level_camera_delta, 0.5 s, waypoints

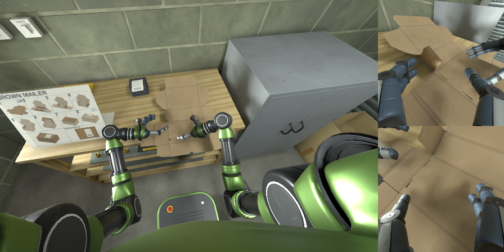R -7 647 395, -52 73 45, 67 2 74, 123, tips 0 -71 147, 12 74 147, -12 63 150. L -168 613 423, 67 27 69, 73 -4 -69, 94, tips 0 56 146, 12 -55 148, -12 -55 147. Base. Head -10 57. Camera 694, 0 84 55, 100 0 0

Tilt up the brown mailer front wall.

R530456452466531504503t500497499i500500500m500510497 L478482477472466507532t500519499i500481499m500481499 B500500500
